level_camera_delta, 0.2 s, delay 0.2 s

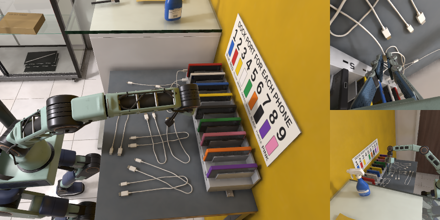R 78 740 577, -4 87 50, -95 -19 25, 11. Base. Camera 802, 3 79 61, 100 -4 0

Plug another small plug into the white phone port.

R499487538515543529489 B500500500
